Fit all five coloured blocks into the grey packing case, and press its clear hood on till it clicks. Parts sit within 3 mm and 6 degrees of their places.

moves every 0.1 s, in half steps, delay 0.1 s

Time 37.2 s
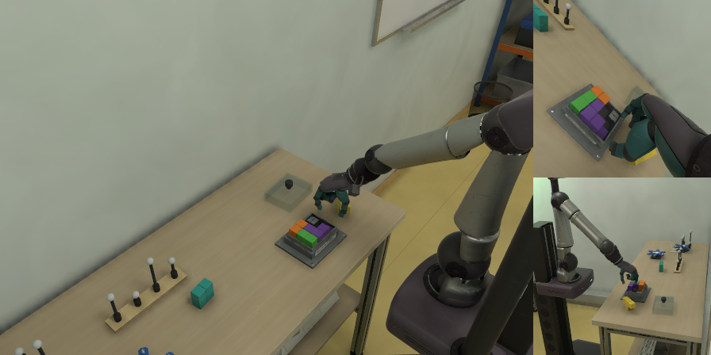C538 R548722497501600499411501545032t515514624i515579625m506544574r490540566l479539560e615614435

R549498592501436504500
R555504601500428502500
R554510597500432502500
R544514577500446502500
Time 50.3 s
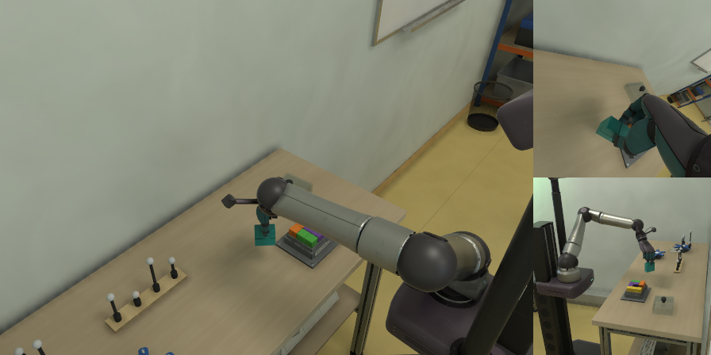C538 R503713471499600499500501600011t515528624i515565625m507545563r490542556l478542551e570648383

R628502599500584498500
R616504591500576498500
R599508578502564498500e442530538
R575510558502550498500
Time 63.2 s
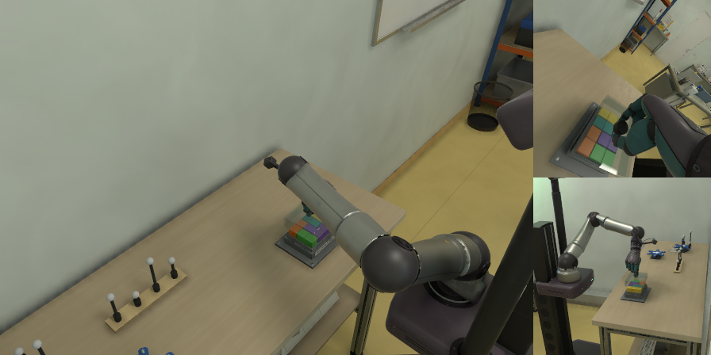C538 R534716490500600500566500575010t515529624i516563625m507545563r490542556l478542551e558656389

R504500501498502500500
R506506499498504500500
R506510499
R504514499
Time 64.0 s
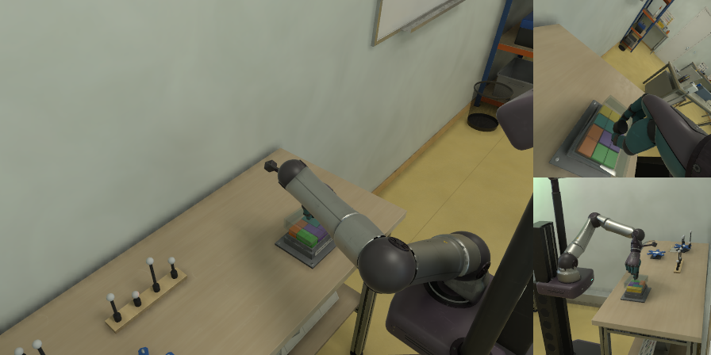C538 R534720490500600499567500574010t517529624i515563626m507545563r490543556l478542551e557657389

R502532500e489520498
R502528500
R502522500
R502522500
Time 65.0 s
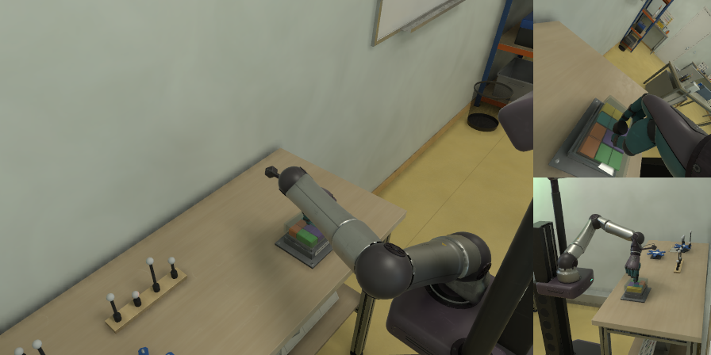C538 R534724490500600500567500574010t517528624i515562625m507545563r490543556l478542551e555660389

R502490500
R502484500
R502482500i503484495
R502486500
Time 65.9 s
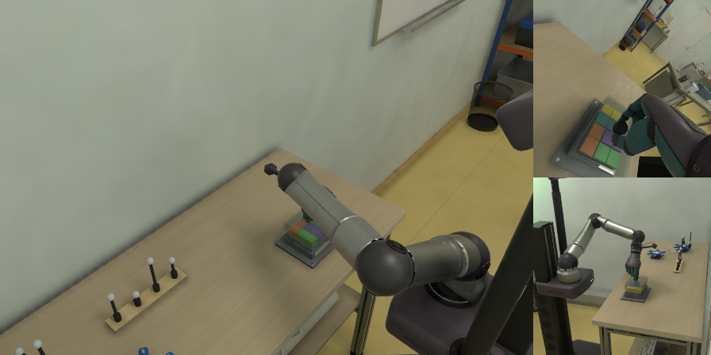C538 R534722490500600499567500574010t516528624i516563626m507545563r490543556l478542551e556658389

R506504499503498505500
R504514499
R502522500
R502524500
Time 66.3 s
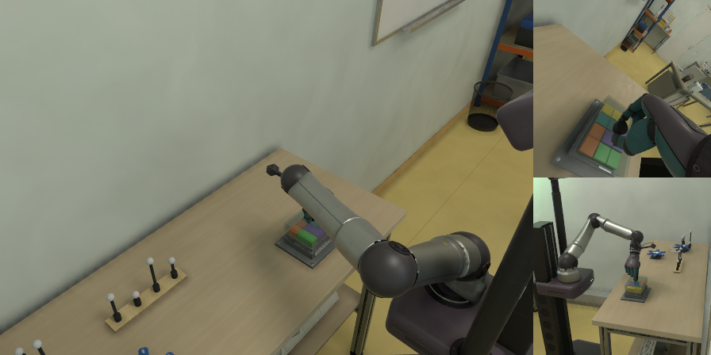C538 R534723490498600501566501575010t516528624i516563626m507545563r490543556l478542551e557658388

R504520499
R502516500
hold
hold
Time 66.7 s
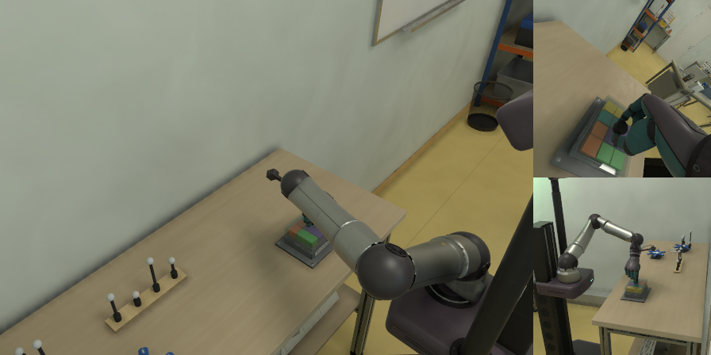C538 R534727490498600501566501575010t516528624i516563626m507545563r490543556l478542551e556660388

hold
R502506500
R502512500
R502516500
R502522500t503516496i502485495
hold
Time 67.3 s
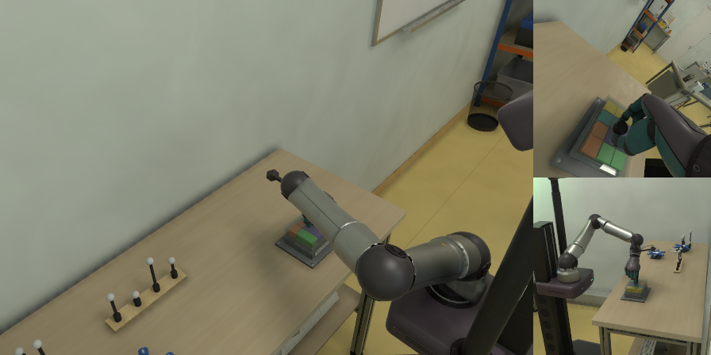C538 R535727490498600502566500575010t516528624i516562625m507545563r490543556l478542551e556660387

R502524498t501516496
R502522498496498501500
hold
hold
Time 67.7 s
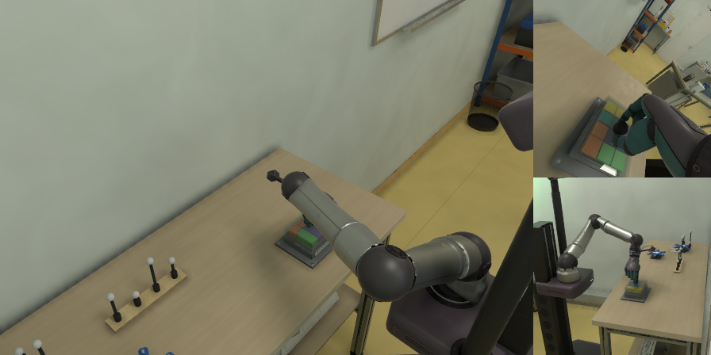C538 R535727490497600502566500575011t516528624i516562625m507545563r490543556l478542551e556660387

hold
R500518498
R500512498
R500506498
R502498498
R502496498
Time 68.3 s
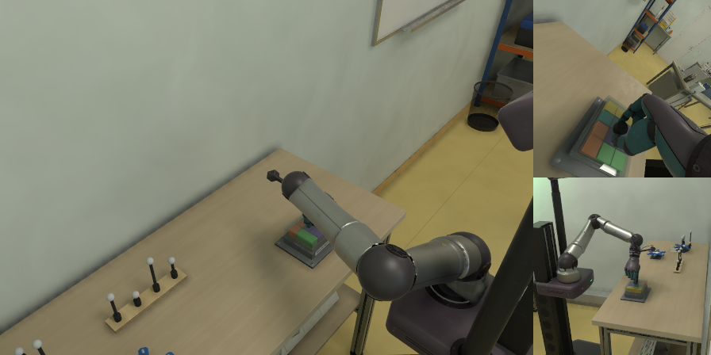C538 R535727490498600501566501575010t516528624i516562625m507545563r490543556l478542551e556660387

R502492500
hold
hold
hold
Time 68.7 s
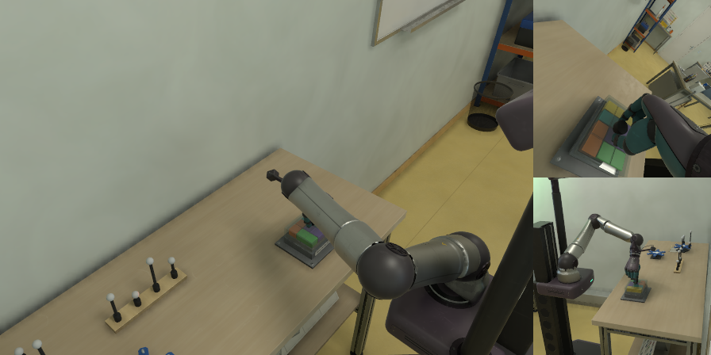C538 R534727490498600500566501576010t516529625i516563626m507545563r490543556l478542551e556659388

R502496500t500507498i501492498
Rt500500499i500499500
Rt500498500i500502500
R502494500t500496500i500504500
R502484500500500498500t500490500i500510499m500500502r500499502l500499501
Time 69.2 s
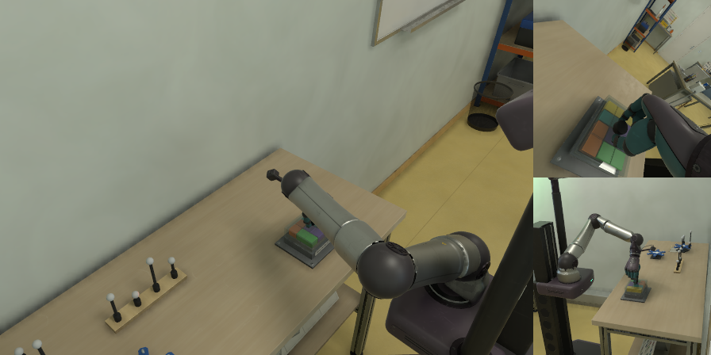C538 R534727490497600500566502576013t515527624i515565626m507545563r490543556l478542551e556659388

R502470500499500496500t500479500i500523499m500499506r500498506l501498505
R502448502t500481500r500499504l500499503
R504424501i500513500m499500506r500497504l501498505
R504398501500500498500m499500506r500499505l500500503e519470504
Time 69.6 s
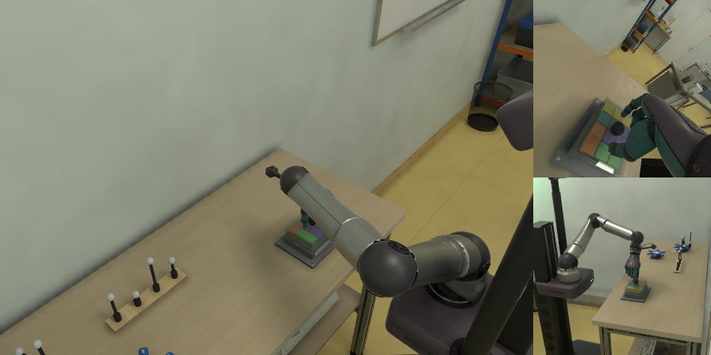C538 R534723490499600500566501576040t515510625i515585625m507544568r490541560l478541554e557658388

R504382501e520466508
R504386501l500500502e518468511
R504402501r500500502
R504428499r500500501
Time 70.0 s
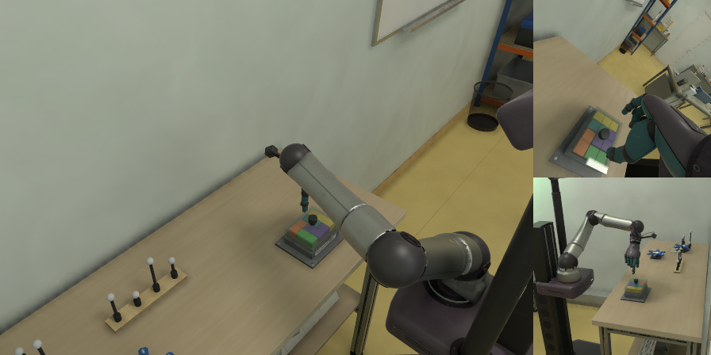C538 R534705490500600500565500576047t516505624i515589626m506544574r490540565l478540558e560652389

R502452500l500500501
R502474500
hold
Rl501499501
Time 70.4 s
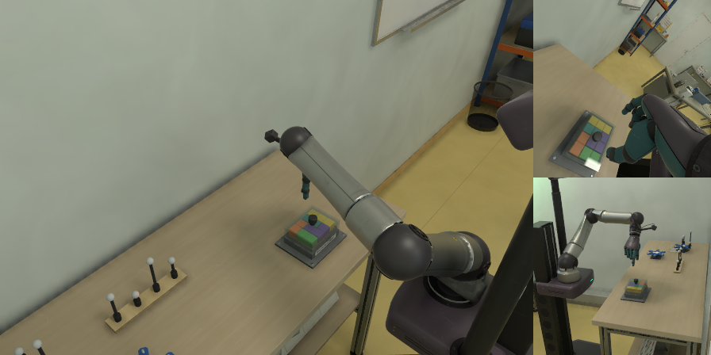C538 R534696490500600500566500576047t516505624i515589626m506544574r490540566l478540559e562649390

hold
R502498502
hold
hold
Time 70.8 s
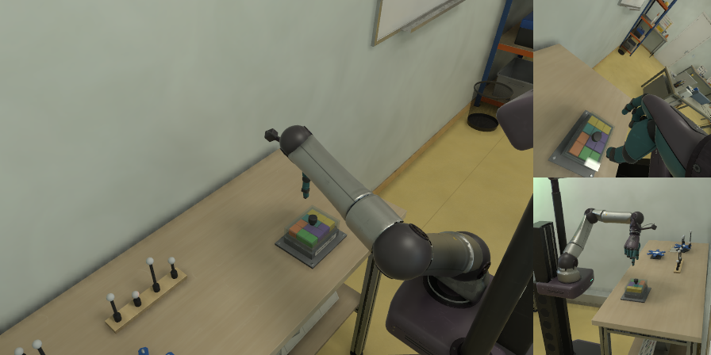C538 R534695490500600500566500576047t516505624i515589626m506544574r490540566l479539560e562649390

hold
hold
hold
hold
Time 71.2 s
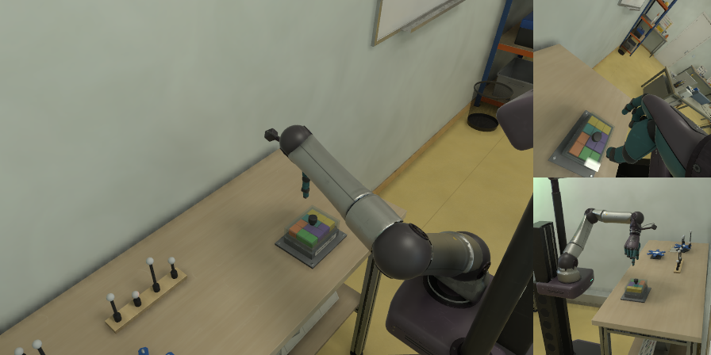C538 R534695490500600500566500576047t516505624i515589626m506544574r490540566l479539560e562649391

done
